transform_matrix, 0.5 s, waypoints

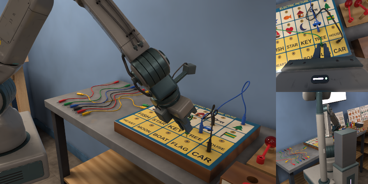R 506 -330 911, 57 4 -82, 6 -100 -1, 10. Base. Camera 96 -759 1222, 48 81 -34, 86 -51 0
matrix: 0.821 0.062 0.568 0.506 0.045 -0.998 0.043 -0.330 0.570 -0.010 -0.822 0.911; gripper: 0.010
base: 0.000 0.000 0.000

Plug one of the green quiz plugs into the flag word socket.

matrix: 0.821 0.062 0.568 0.506 0.046 -0.998 0.043 -0.329 0.569 -0.009 -0.822 0.907; gripper: 0.000
